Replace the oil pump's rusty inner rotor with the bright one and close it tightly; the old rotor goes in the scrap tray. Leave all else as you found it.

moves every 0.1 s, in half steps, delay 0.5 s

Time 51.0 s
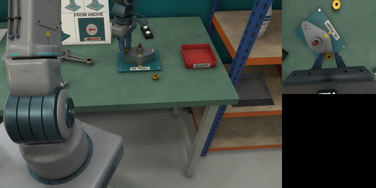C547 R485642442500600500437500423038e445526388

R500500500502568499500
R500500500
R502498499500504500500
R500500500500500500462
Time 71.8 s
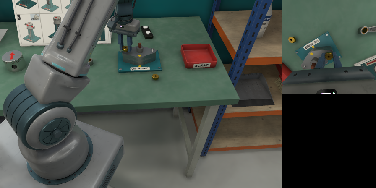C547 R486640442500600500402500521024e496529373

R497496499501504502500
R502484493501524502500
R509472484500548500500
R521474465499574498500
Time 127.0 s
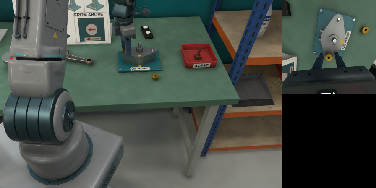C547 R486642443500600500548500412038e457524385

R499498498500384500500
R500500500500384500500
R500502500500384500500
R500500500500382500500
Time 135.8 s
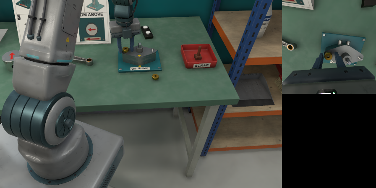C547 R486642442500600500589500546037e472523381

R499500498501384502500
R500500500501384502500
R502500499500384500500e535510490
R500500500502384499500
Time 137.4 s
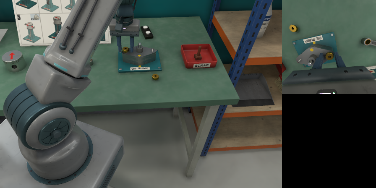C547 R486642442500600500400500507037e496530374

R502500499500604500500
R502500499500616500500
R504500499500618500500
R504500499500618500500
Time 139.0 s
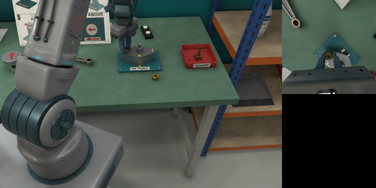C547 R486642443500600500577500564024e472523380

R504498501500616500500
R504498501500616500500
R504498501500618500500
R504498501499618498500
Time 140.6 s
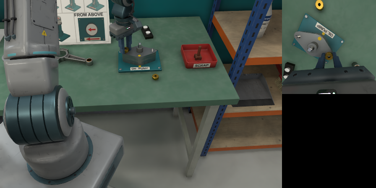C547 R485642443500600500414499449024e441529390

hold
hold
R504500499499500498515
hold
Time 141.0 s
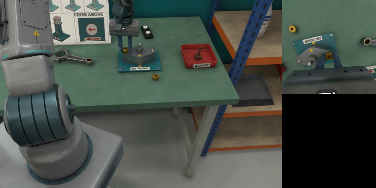C547 R485642443499600500404499527026e433533393

R502500499498500501500
R498500501
R498496501500498500500
R497480499500490500500
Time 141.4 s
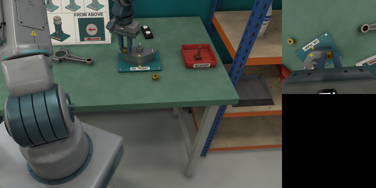C547 R485642443500600501408500540026e432534393

R501462497500476500505
R511458490500440500500
R522464479500406500500
R537478467500390500500
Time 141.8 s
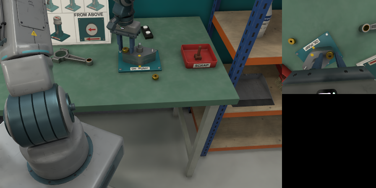C547 R486642443500600500408500540040e432534393

R549492459498386501500
R553500453498384501500
R555500452498384501500
R553498451500384500500
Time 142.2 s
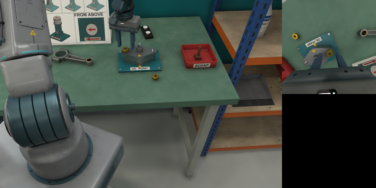C547 R486636442500600500402500521045e434529390

R553500451500384500505
R553500453500384500500
R552504456498384501500
R545512460498386501500
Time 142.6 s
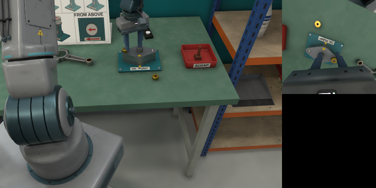C547 R495633434500600500417500444045e446522384

R537520467500386500500
R525534476500386500500
R517544483500388500503
R508548493498400501500e541518507
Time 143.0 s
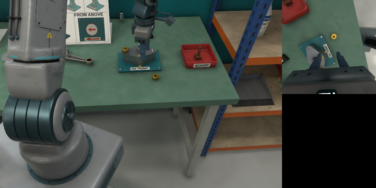C547 R508633423500600500494500400050e463517375

R503542497500418500500e531518510
R500526500500452500495
R500510500
R500502500500498500500
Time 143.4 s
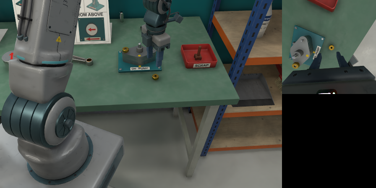C547 R514638417500600500568500427050e474518372

R499500498
hold
hold
hold
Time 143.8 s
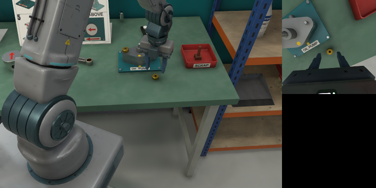C547 R515646417500600500594500467048e478520374

R501514497500500500493
R503530497500500500490
R503536497
R502532499
R501528497
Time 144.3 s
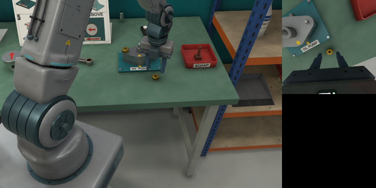C547 R515646416500600500594500467048e478520374

R501526497
R499516498
hold
hold
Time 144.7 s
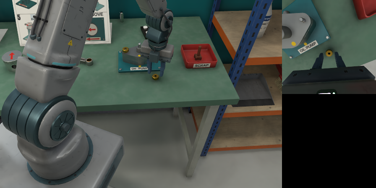C547 R516651416500600500594500467038e481523377

R501498502500500500462
hold
R500500500
hold
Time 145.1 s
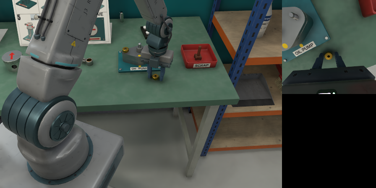C547 R516655416500600500594500467038e482525378

hold
hold
R500482500500486500500
R500462500500468500500
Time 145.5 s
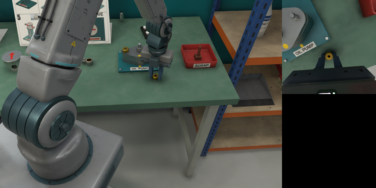C547 R516655416500600500594500467025e482525378

R500444500500436500500
R500438500500410500500
R501438504500396500500
R501442508500394500500
R500452517500392500500
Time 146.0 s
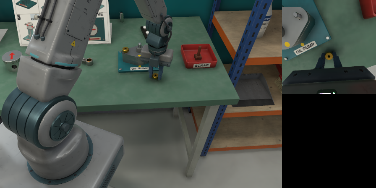C547 R516652416500600500597500477025e481523376

R499460526500392500500
R498470535500394500500
R497478544500394500500
R496488553500394500500
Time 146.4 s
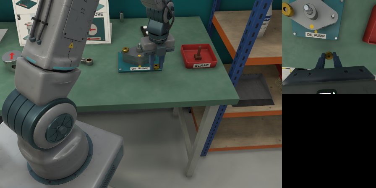C547 R516640416500600500590500543025e483517366

R496494559500394500500
R495500563500392500500
R495502563501392502500
R496504561503392501500
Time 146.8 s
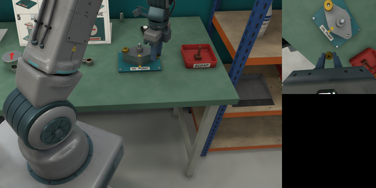C547 R515633423500600500535500594025e487517363

R496508554502396499500e530536523
R499518539502406499500e526534520
R497526522500420500500
R501520508500452500500
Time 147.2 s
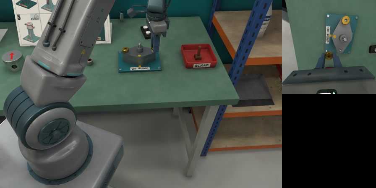C547 R514632435500600499461501592025e494524367

R501508502502482499500
hold
hold
hold
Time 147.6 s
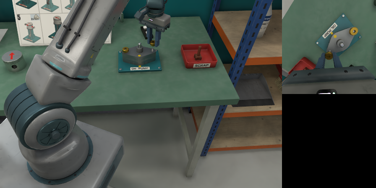C547 R514635443500600499415500553025e499529370

hold
R498504501500490500500
R496510501500482500500
R496514501500482500500
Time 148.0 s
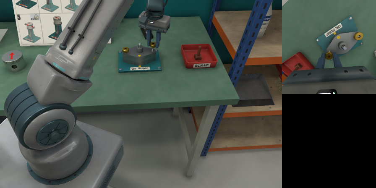C547 R514637444500600500409500541025e501532371

R496514501500488500500e515514501
R498514501500490500500e520516497
R500514500501492502500e520516497
R500508500501494502500e512508498
Re504504501
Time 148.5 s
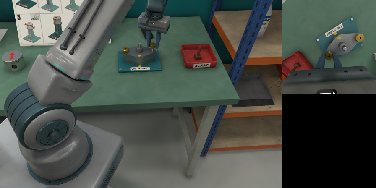C547 R514638444500600500406500533025e502533371

hold
hold
R498504501500546500500
R498504501500592500500
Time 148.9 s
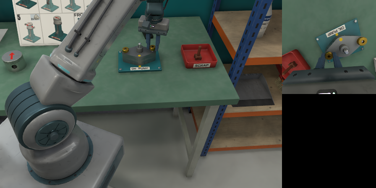C547 R514641444500600500404500527025e505535371

R498504501500616500500
R498504501501618502500
R498504501501618502500
R498504501498618501500
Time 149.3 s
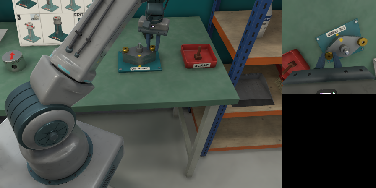C547 R514641444500600500404500528025e505535371

R498504501498620501500
R498504501500620500500
R498504501500618500500
R498504501500618500500
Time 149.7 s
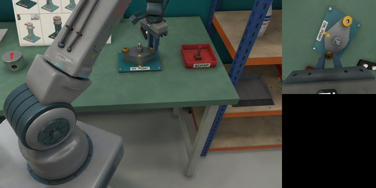C547 R514641444500600500462500592025e497532375

R498504501500620500500
R498504501501620502500
R499504503501618502500
R499504503500618500500
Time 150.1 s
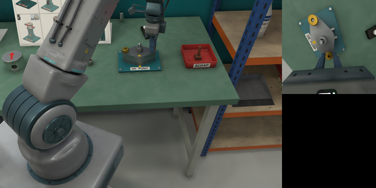C547 R514641444500600500542500591025e490530378

R501504502500620500500
R501504502500620500500
R501504502500618500500
R501504502500618500500
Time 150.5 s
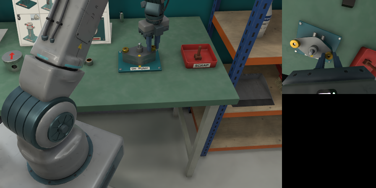C547 R514641444500600500595500530025e483529382

R501504502500620500500
R501504502500620500500
R502504499500618500500
R502504499500618500500
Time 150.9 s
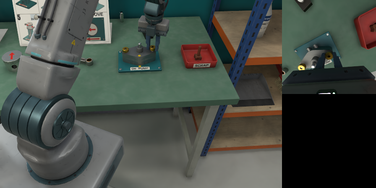C547 R513641444500600500587500450025e476529385

R502504499500620500500
R502504499500620500500
R502504499500620500500
R502504499500618500500
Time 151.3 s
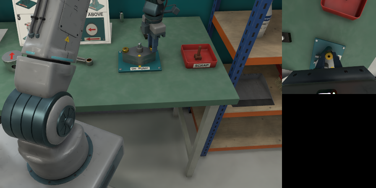C547 R513641444500600500522500402025e469530389

R502504499500618500500
R501504497499618498500
R501504497499620498500
R501504497500620500500
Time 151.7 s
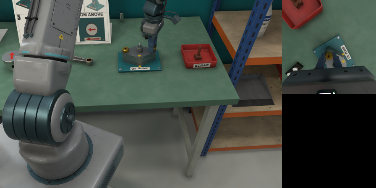C547 R513641444500600500452500412025e464532392

R501504497499620498500
R501504497499612498500
R501504497499572498500
R501504497500530500500
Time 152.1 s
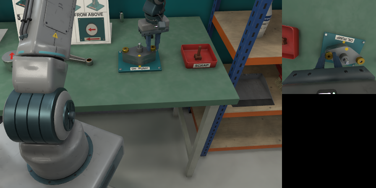C547 R513641444500600500401500486025e455536397

hold
R499504498
R501504497499502498514
R501504497499500498513
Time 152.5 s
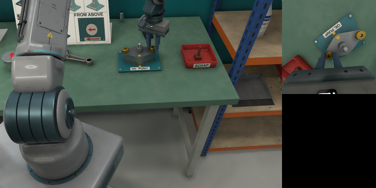C547 R513641444500600500415500552025e451539400

hold
R498500501500500500500
R498498501500494500500
R498500501500454500500e507494495
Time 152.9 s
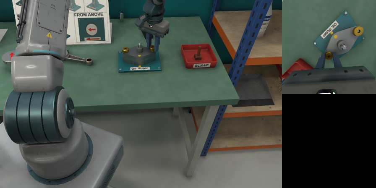C547 R513641444500600500418500557025e450540400

R500500500500412500500
R500500500500388500500
R502498499500384500500
R500498500498384501500
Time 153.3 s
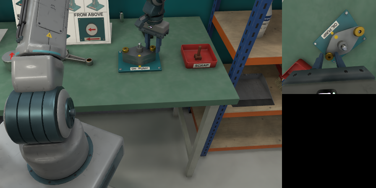C547 R513641444500600500417500555038e449540400

R500498500498384501500
R500500500500382500500
R502500499501382502500
R500500500500384500500
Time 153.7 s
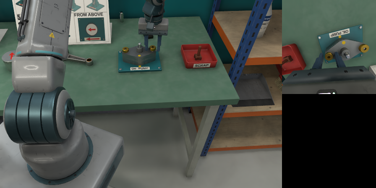C547 R513641444500600500400500499038e453538398

R500498500500384500500
R499498498498384501500
R502498499498384501500
R502500499500384500500
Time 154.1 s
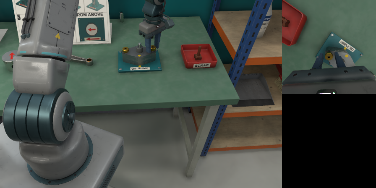C547 R513641444500600500433500425038e460533394

R500500500500384500500
R500500500500384500500
R500500500500382500500
R500500500500382500500e531498485
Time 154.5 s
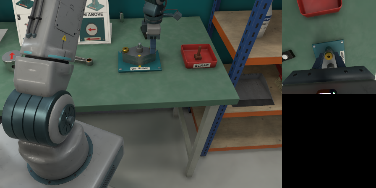C547 R513641444500600500520500402038e469530389

R500498500500384500500
R500500500498384501500
R502500499498384501500
R500500500500384500500
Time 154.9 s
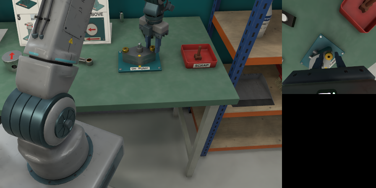C547 R514641444500600500586500448038e476529385

R500498500500384500500
R499498498500382500500
R500500500500382500500
R500500500501384502500
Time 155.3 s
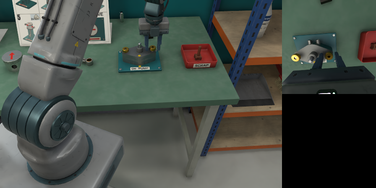C547 R514641444500600500596500528038e483529382

R500500500501384502500
R500500500500384500500
R500500500502384499500
R500498500502384499500
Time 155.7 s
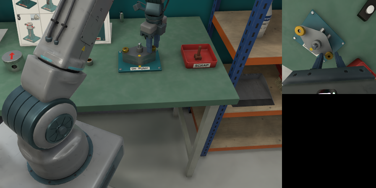C547 R514641444500600500544500590038e490530378

R499500498500384500500
R499500498500384500500
R500500500500390500500
R502500499500428500500
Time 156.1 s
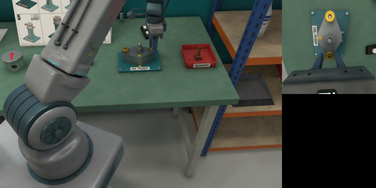C547 R514641444500600500464500593038e498532374

hold
hold
R498500501500500500462
hold
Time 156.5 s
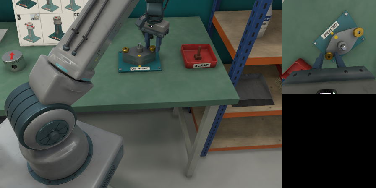C547 R514641444500600500408500538038e505535371

hold
hold
R502500499500508500500
R502500499500548500500
